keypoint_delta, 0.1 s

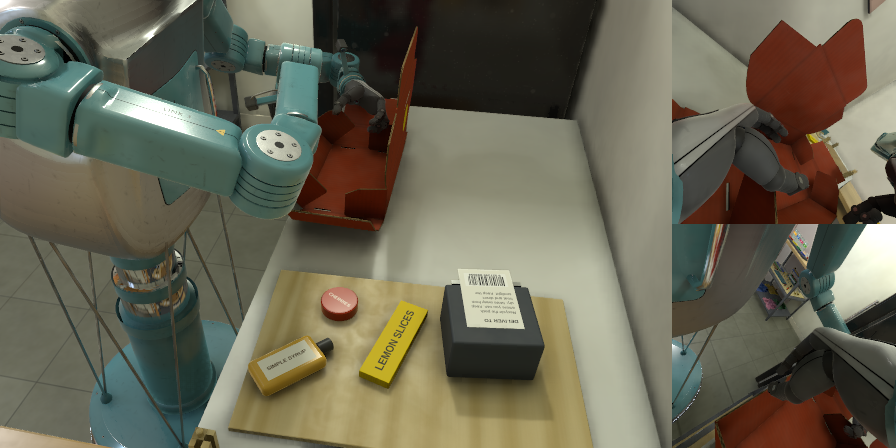R -107 576 975, 0 100 1, -30 -1 95, 7, tips 15 30 124, 15 60 126, 6 44 74. L 37 576 1071, -39 1 -92, -91 -17 39, 65, tips 15 -6 124, 21 -87 125, 4 -87 125. Base. Camera 675, 0 63 78, 100 1 0

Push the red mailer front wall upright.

R479527502499500508500500493t501509497i502490496m500500499 L499504499505500499496499502t500500500i500500500m498500500
